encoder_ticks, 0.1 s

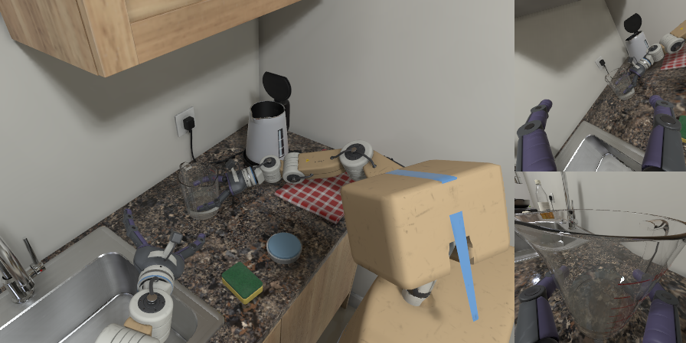R joints 92 29 -120 57 18 23 -169, 681 -136 66, 60 76 -24, 79 -62 0, 101, tips 0 -58 147, 0 59 147. L joints 73 44 -32 123 -58 -21 163, 501 115 258, 69 -70 -17, -68 -55 -49, 126, tips 0 81 142, 0 -81 143. Torso joints 425. Camera 13 416 829, 49 -61 -62, -79 -61 -1
3096,2377,683,2695,2248,2305,128,101,0,-58,147,0,59,147,2873,2545,1679,3445,1383,1814,3907,126,0,81,142,0,-81,143,425

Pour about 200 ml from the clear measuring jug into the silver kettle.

3096,2377,683,2695,2246,2305,129,86,0,-27,148,0,0,136,2873,2545,1679,3445,1384,1814,3907,126,0,81,142,0,-81,142,425
